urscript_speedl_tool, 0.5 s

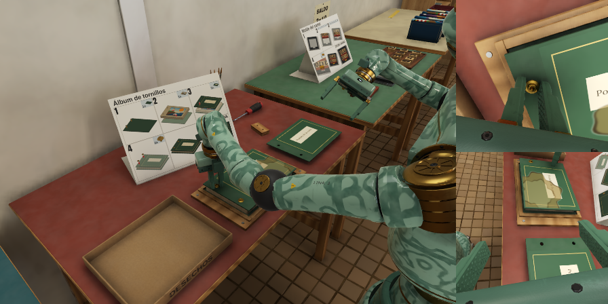R 358 525 1011, -69 55 -48, -71 -37 59, 110. L -59 678 802, 0 100 0, 95 0 31, 16. Base. Camera 1554, -2 57 82, 100 3 0

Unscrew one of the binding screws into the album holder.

speedl(in_tool([0.000, 0.000, 0.000, 0.00, 0.00, 0.00]), a=5) # right
rq_move(0) # right
speedl(in_tool([0.000, 0.000, 0.000, -0.01, 0.00, -2.09]), a=5) # left
rq_move(254) # left
set_base([0.000, 0.000, 0.000])
